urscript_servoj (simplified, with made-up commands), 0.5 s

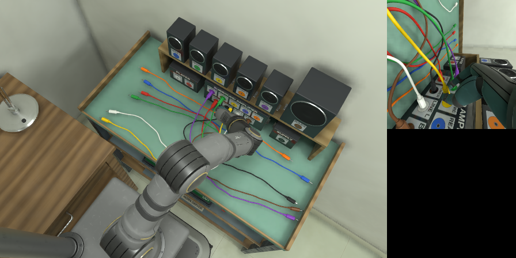R joints 10 38 -6 104 -94 -53 -6, 566 12 82, 67 6 -74, -4 100 5, 3, tips 12 27 104, 13 48 105, 6 38 54. Torso joints 589. Base. Camera 111 -148 1062, 32 21 -92, 56 -83 0
servoj([0.1790, 0.6636, -0.1006, 1.8066, -1.6478, -0.9196, -0.1039])
rq_move(245)
set_thumb([0.012, 0.027, 0.104])
set_index([0.013, 0.048, 0.105])
set_middle([0.006, 0.038, 0.054])
set_torso([0.589])
set_base([0.000, 0.000, 0.0000])

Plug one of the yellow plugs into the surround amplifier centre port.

servoj([0.1768, 0.7043, -0.1015, 1.7475, -1.6563, -0.9211, -0.0804])
rq_move(255)
set_thumb([0.013, 0.033, 0.102])
set_index([0.014, 0.042, 0.103])
set_middle([0.005, 0.038, 0.054])
